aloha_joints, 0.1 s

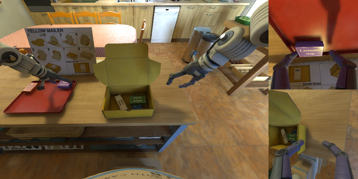R joints 119 44 -106 112 -61 12 -107, 437 -194 145, 24 34 -91, 4 -94 -34, 53, tips 0 -35 146, 0 34 147. L joints 104 50 -119 71 -49 5 22, 564 459 33, 44 -2 -90, 5 100 0, 92, tips 0 55 146, 0 -54 147. Torso joints 465. Base. Head 0 48. Camera 104 1 482, 67 0 -75, 0 -100 0
[1.811, 0.871, -2.082, 1.231, -0.849, 0.080, 0.384, 0.73, 0.000, 0.055, 0.146, 0.000, -0.054, 0.147, 2.073, 0.762, -1.850, 1.950, -1.060, 0.214, -1.871, 0.42, 0.000, -0.035, 0.146, 0.000, 0.034, 0.147, 0.465, 0.000, 0.000, 0.000, 0.000, 0.839]

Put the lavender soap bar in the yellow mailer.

[1.799, 0.873, -2.084, 1.214, -0.838, 0.087, 0.370, 0.73, 0.000, 0.055, 0.146, 0.000, -0.054, 0.147, 2.073, 0.762, -1.851, 1.950, -1.060, 0.214, -1.871, 0.42, 0.000, -0.035, 0.146, 0.000, 0.035, 0.147, 0.465, 0.000, 0.000, 0.000, 0.000, 0.838]
